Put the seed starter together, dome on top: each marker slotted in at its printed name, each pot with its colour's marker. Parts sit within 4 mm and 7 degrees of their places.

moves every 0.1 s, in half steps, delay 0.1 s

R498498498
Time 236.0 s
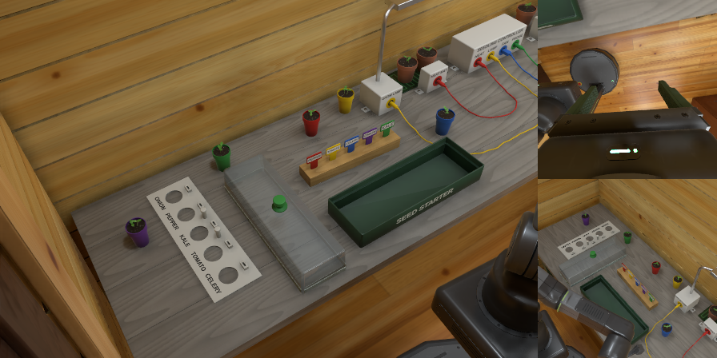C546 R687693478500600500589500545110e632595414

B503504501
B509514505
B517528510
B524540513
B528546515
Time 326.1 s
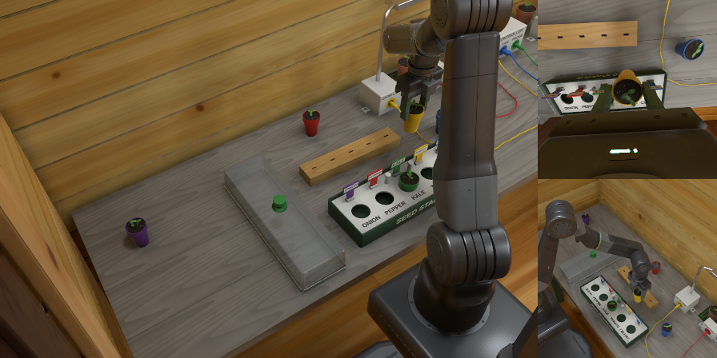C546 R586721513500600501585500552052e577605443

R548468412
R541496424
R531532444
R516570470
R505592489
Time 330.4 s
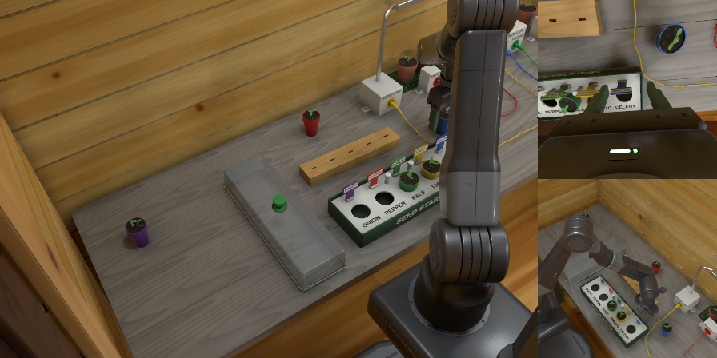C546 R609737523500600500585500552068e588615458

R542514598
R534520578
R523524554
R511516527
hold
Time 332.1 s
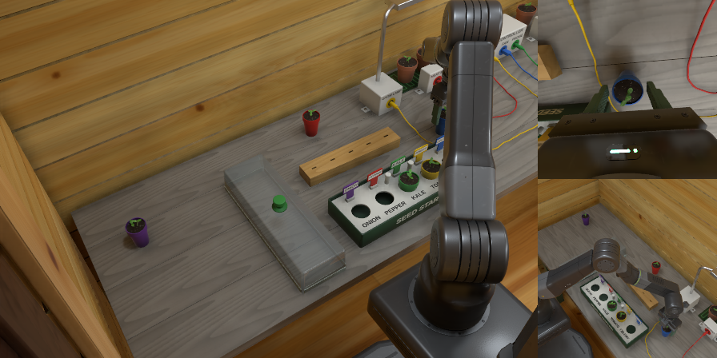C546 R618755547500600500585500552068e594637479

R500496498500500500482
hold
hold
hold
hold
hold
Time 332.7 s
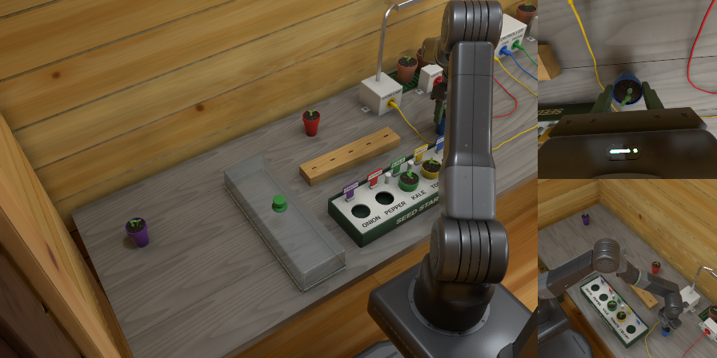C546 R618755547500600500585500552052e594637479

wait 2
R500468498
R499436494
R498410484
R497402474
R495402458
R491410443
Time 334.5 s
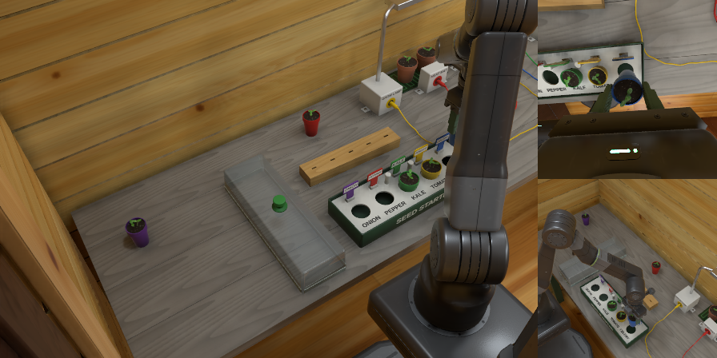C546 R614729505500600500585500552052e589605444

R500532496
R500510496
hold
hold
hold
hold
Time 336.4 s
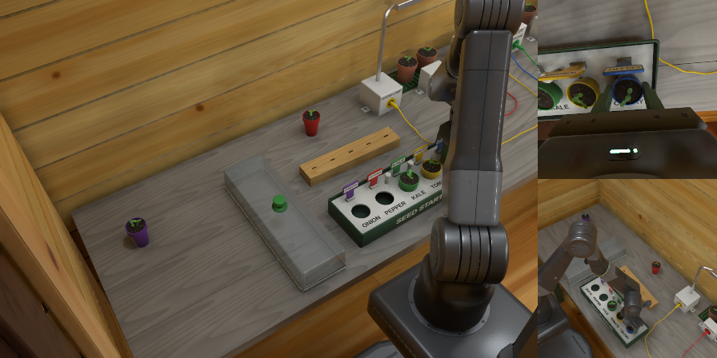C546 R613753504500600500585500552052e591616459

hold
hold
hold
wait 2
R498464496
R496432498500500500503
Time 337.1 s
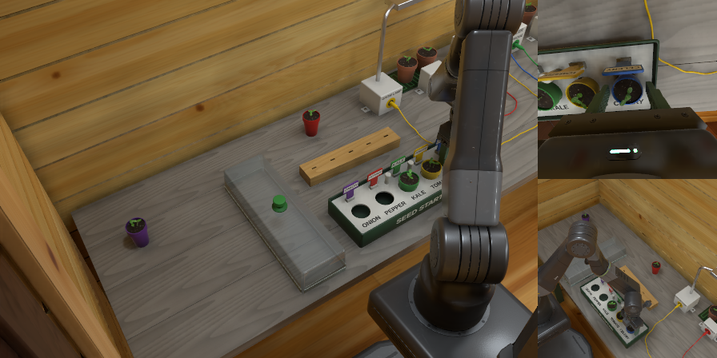C546 R613753504500600500585500552065e591616460

R484412504
R469418514
R441444529
R417476542
R403498550
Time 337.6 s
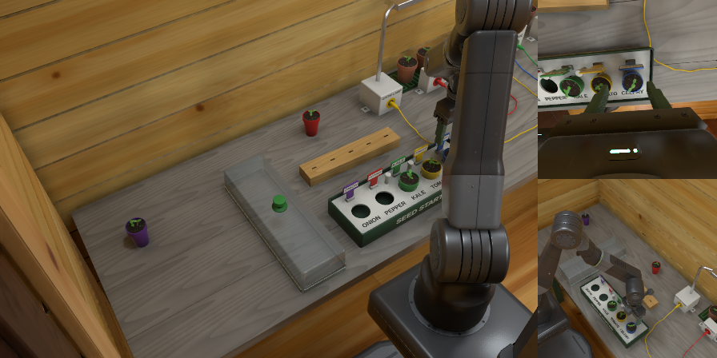C546 R607735507500600500585500552068e586608448

R399506551
R399510551
R401510550
R401508550
R401508548
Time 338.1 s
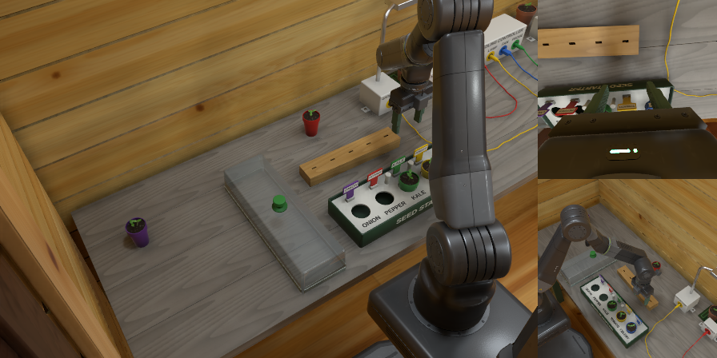C546 R580736521501600499585500552068e573613455

R401510548
R403508550
R403508550
R401508550
R401510548
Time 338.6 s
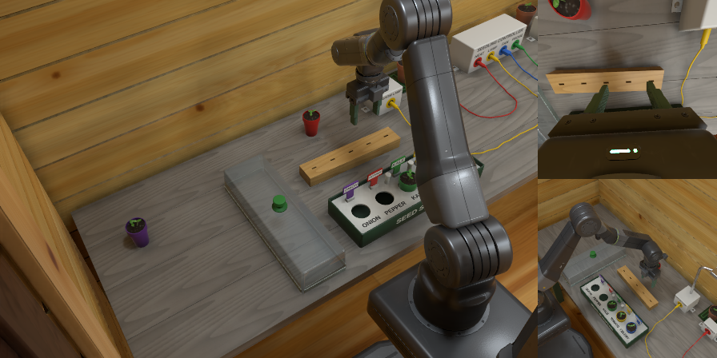C546 R554739535501600499585500552068e560622463

R401508548
R403508550
R405508550
R420508540
R441506529
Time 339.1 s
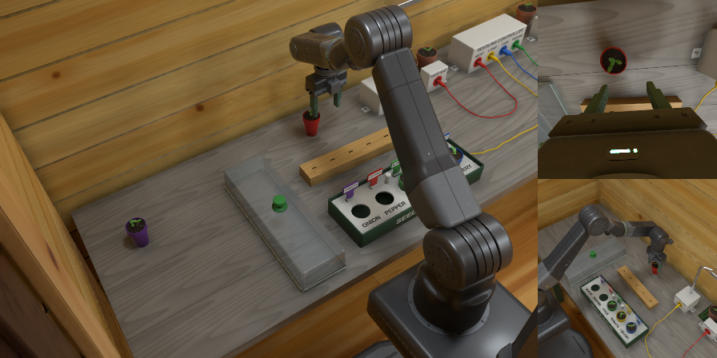C546 R528742548501600499585500552068e546636471

R470500516
R490498503
R500498498
hold
hold
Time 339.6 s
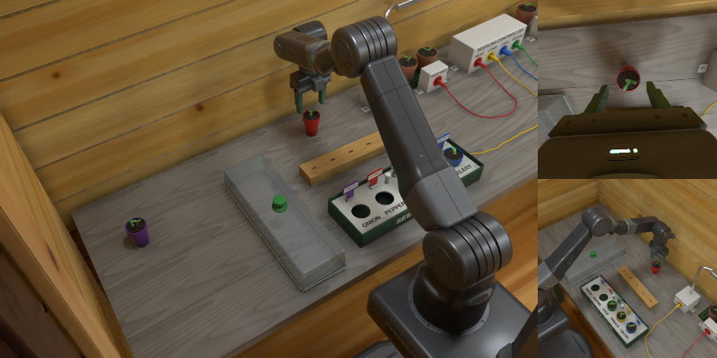C546 R520743552500600500585500552068e542641473

hold
hold
R502498500
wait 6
R502528498
R502554498
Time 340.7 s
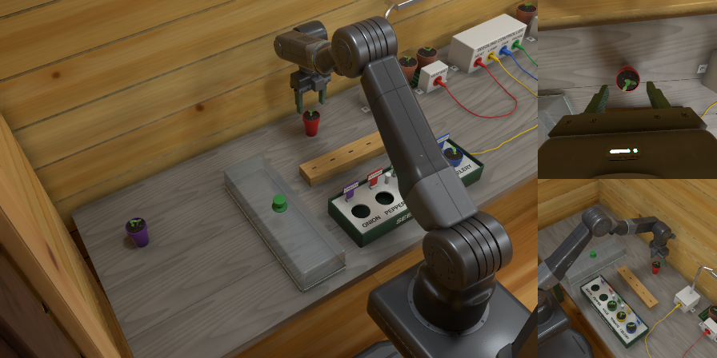C546 R520743553500600500585500552068e542641473

R502560498
R500544498
R500524498
hold
hold
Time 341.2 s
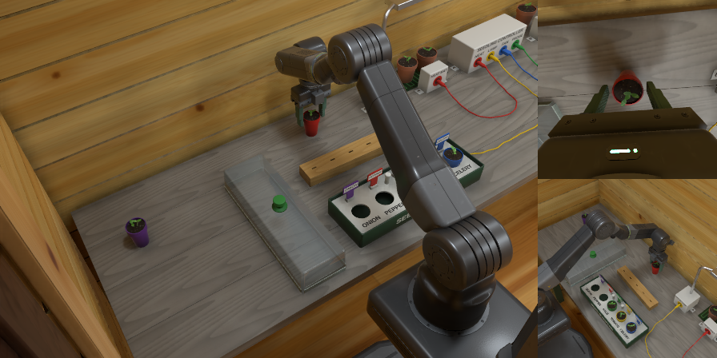C546 R520755553500600500585500552068e540647476

R502498498502500500482
hold
R500498498500500500500
hold
hold
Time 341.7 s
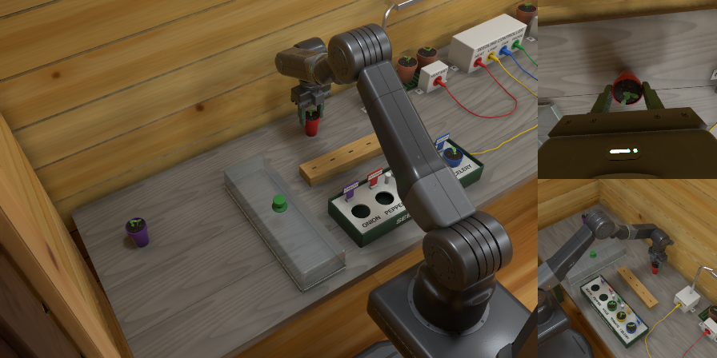C546 R520755552500600500585500552052e540647476

hold
R506478487
R515460474
R528448450
R539450427
R544452414
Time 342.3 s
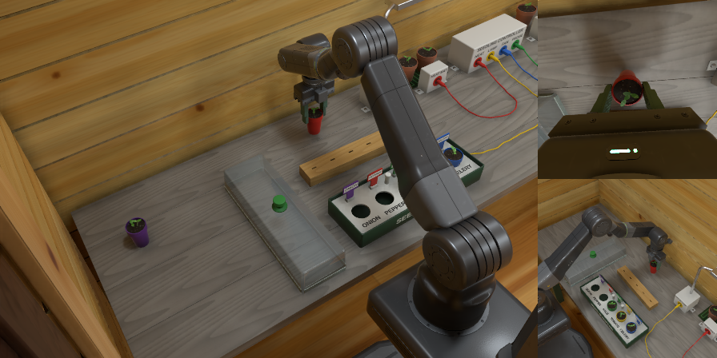C546 R523749547500600500585500552052e543639472

R546456412
R546458414
R548456414
R548456414
R546456414
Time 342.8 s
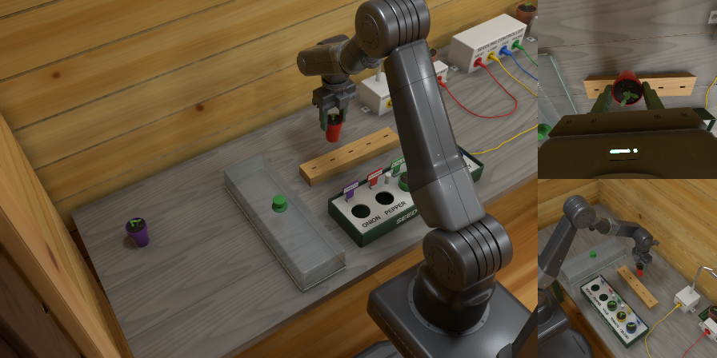C546 R535737525500600500585500552052e551618455

R546458414
R546458412
R546458412
R548456414
R548458414
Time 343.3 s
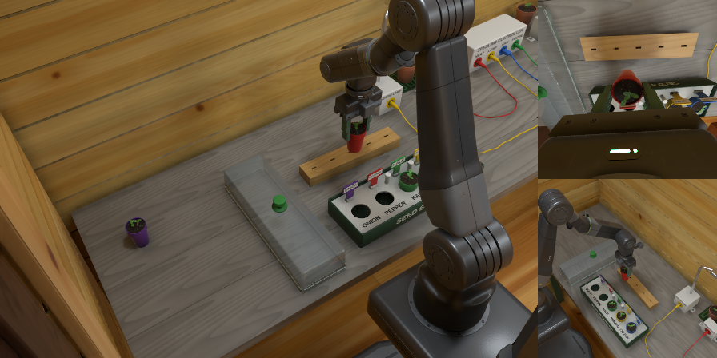C546 R548726502500600500585500552052e561603436

R546458414
R546462414
R544472416
R536504431
R524538453
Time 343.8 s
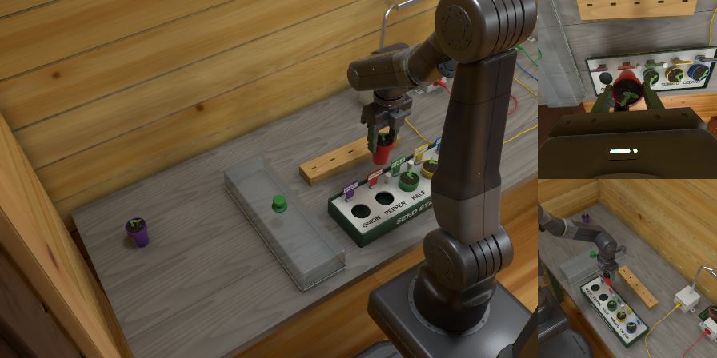C546 R560716480500600501585500552052e573594413

R513574478
R505592493
R500584500
R500562498
R500532498
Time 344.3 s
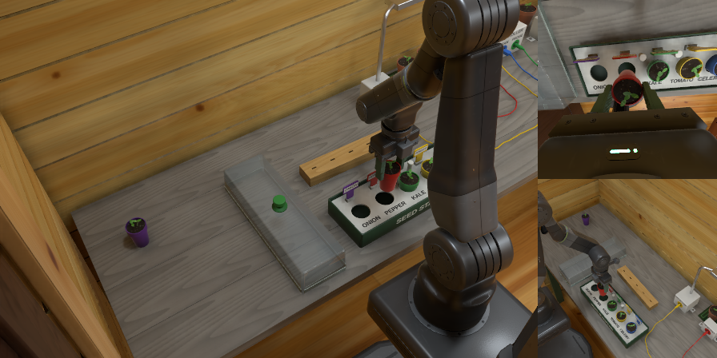C546 R564734473500600500585500552052e568598423

hold
hold
hold
hold
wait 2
R500522498
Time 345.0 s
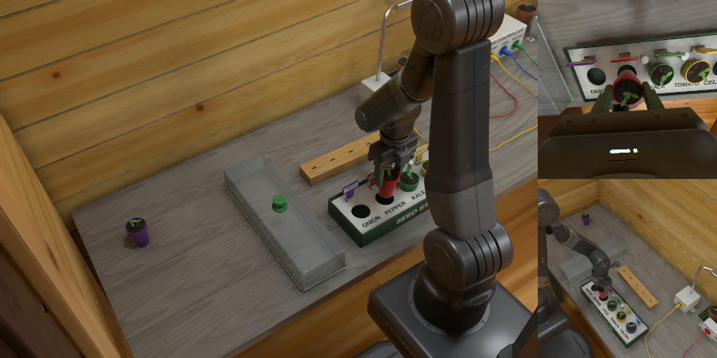C546 R564738473500600500585500552052e566599427

R498546500
R498558500
R500554500
R502544498
R502530498
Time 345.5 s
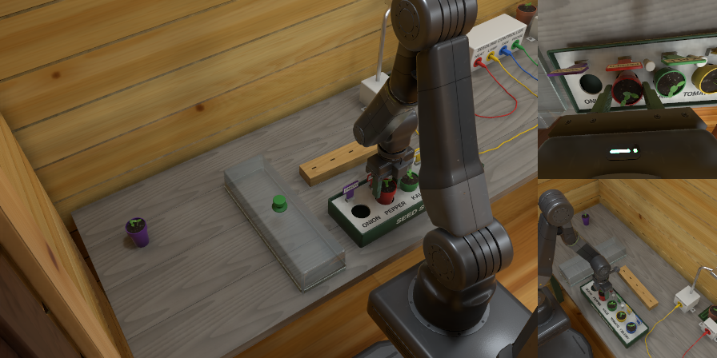C546 R563750473500600500585500552052e561605438

R500514498
hold
hold
hold
R502498498500500500513
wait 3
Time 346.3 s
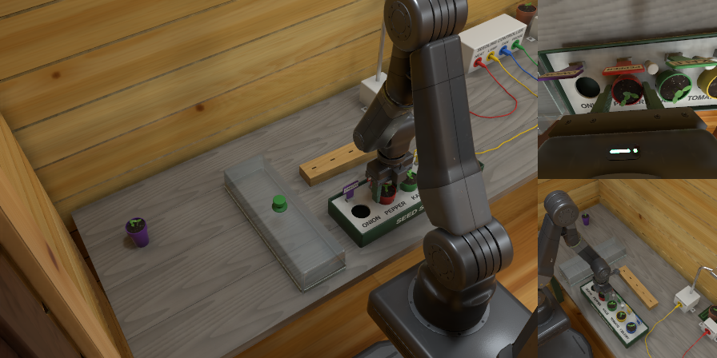C546 R563753473500600500585500552052e559607443

hold
hold
hold
hold
R498466498
R492434499500500500503
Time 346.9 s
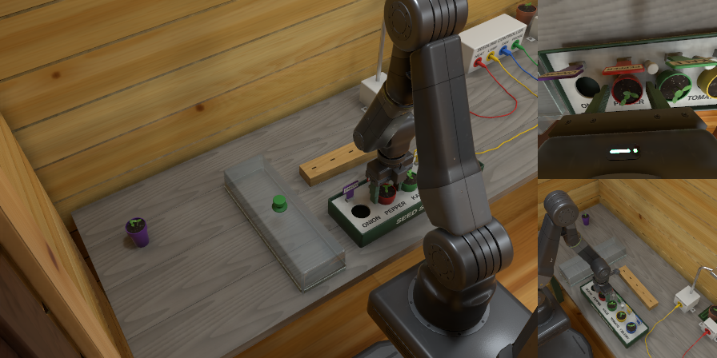C546 R563753473500600500585500552065e559607443

R465420494
R434426490
R408446487
R396470487
R388488487
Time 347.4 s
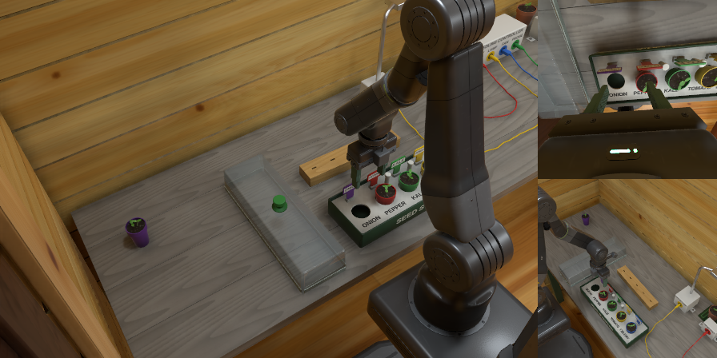C546 R548735471501600500585499552068e562599424

R387498486
R387504484
R387504486
R385506486
R385506486
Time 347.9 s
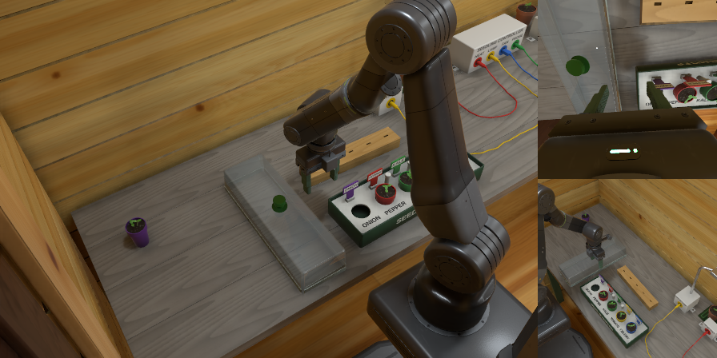C546 R518735468501600500585499552068e549601421

R387506486
R390504487
R388504487
R387504486
R389504485
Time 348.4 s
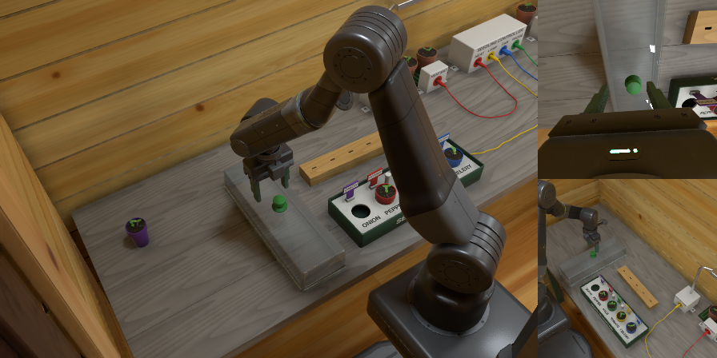C546 R488736464501600500585499552068e533608420

R389504485
R389504485
R389502485
R390502487
R390502487
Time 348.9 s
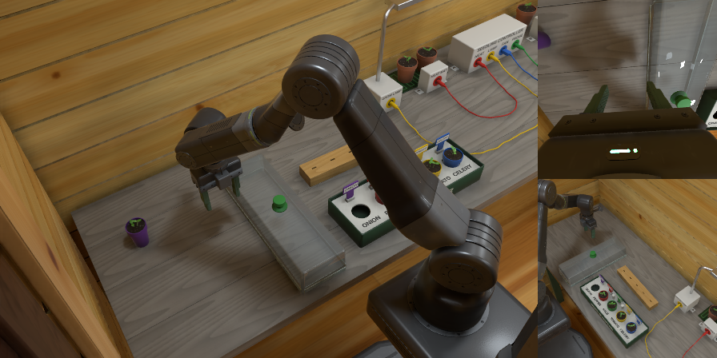C546 R457738460501600500585499552068e517618419

R389504485
R389502485
R389502485
R390504487
R392508487
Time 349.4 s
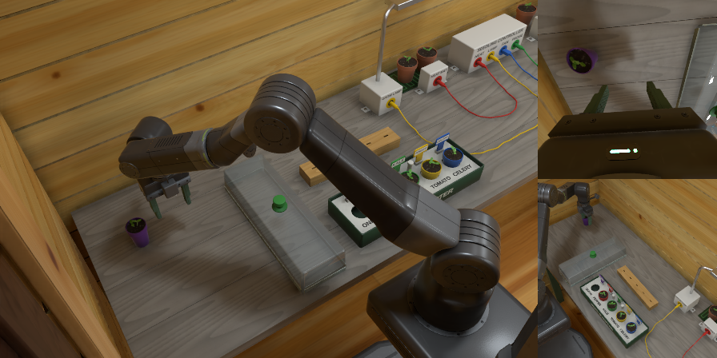C546 R427739456501600500585499552068e501634417

R394510487
R412514489
R439516491
R469508496
R490500497
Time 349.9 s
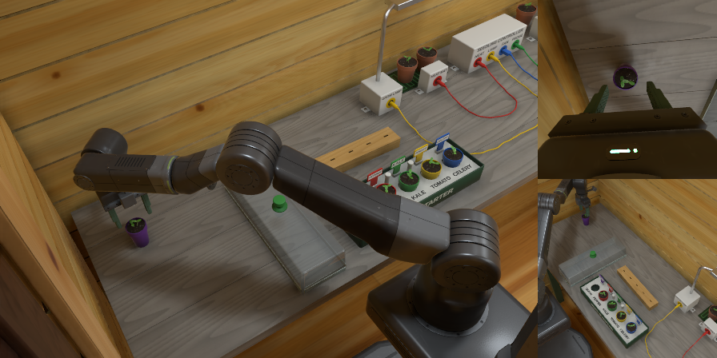C546 R404743453501600500585499552068e486658416

hold
hold
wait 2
R504498502
R504496502
R504496502
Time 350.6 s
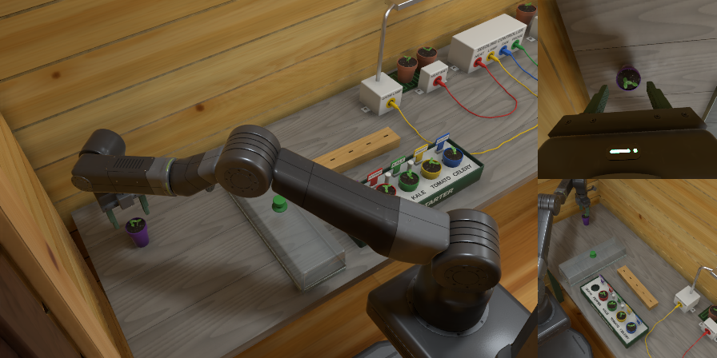C546 R404743453501600500585500552068e485660416

hold
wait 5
R502526500
R502552502
R504560502
R504542502
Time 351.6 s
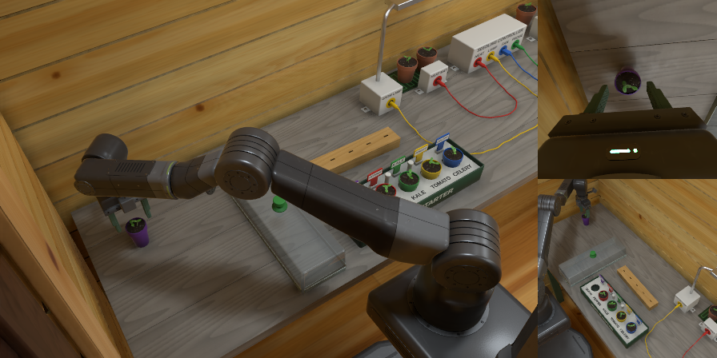C546 R404749454501600500585499552068e484662417

R504522500
R502506500
hold
R502498500500500502482
hold
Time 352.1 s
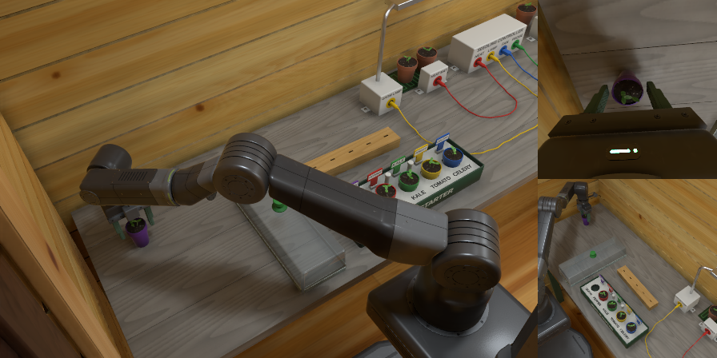C546 R404755454501600500585500552068e483665417

hold
hold
hold
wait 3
R508464499
R514430498
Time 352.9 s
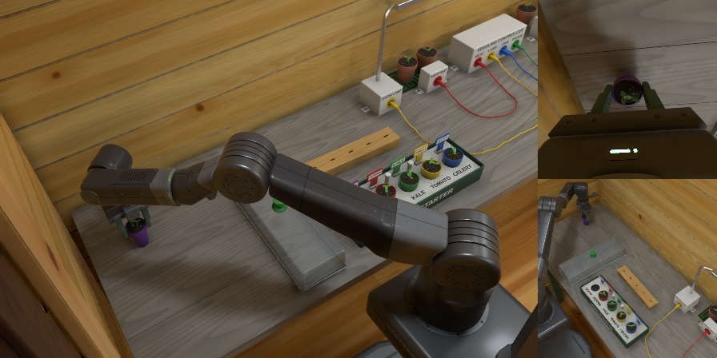C546 R404755454500600500585500552052e484665417

R534408500
R561412503
R583422504
R597440504
R605458505
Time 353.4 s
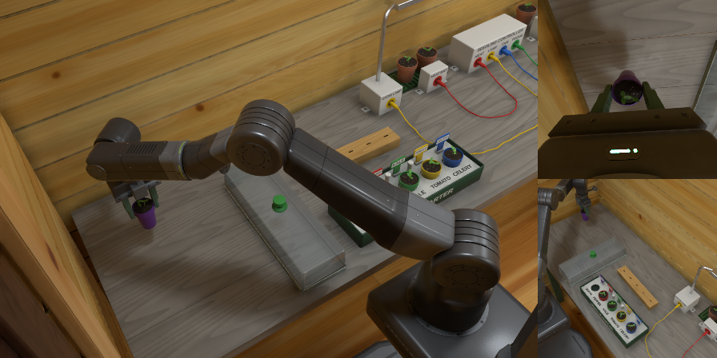C546 R415735455499600500585500552052e494643416

R612468507
R614476506
R614478506
R614480506
R614480506
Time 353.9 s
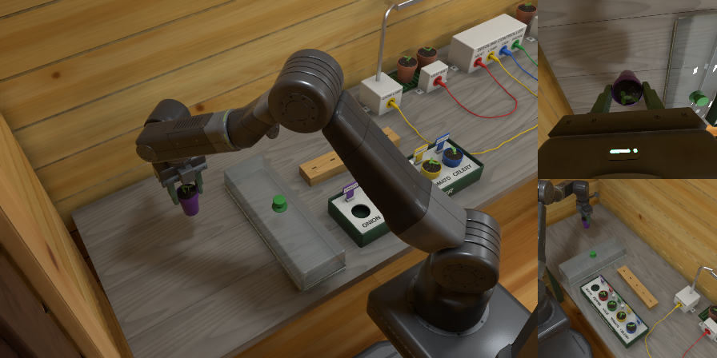C546 R444727456499600500585501552052e513621416

R614482506
R614482506
R613480504
R614480506
R616480506
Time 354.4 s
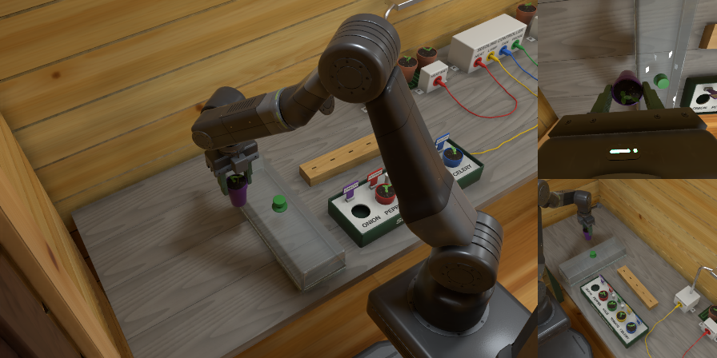C546 R474723458499600500585501552052e533607414

R614482506
R613482504
R614482506
R614480506
R614482506
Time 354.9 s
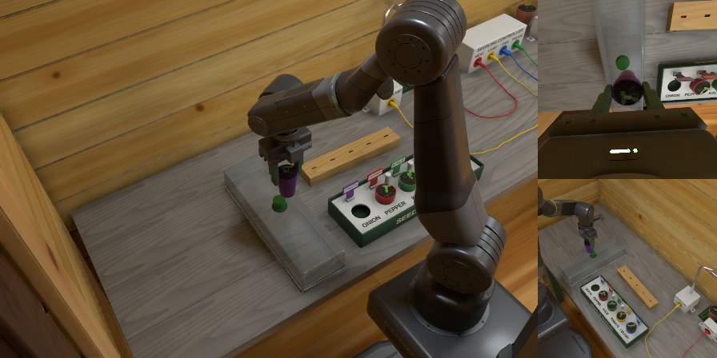C546 R504718460499600500585501552052e552598411

R614488506
R614498506
R610516507
R601536506
R579564506
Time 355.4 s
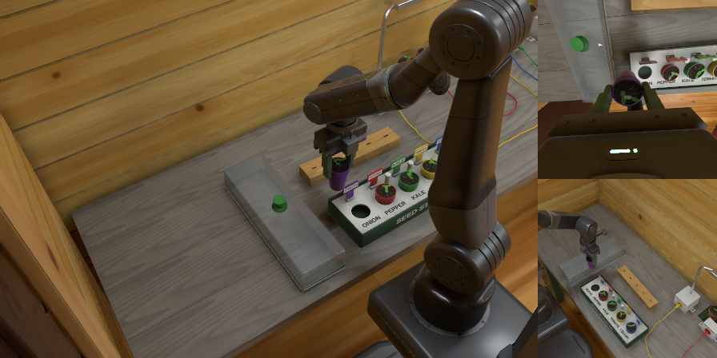C546 R533717462499600500585501552052e568594406

R557586505
R533584504
R514566500
R504536500
R502512500
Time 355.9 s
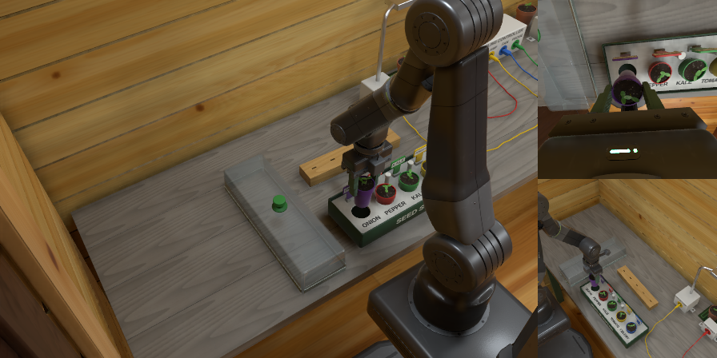C546 R547736463499600500585501552052e561597419

hold
hold
hold
hold
R498500498
hold
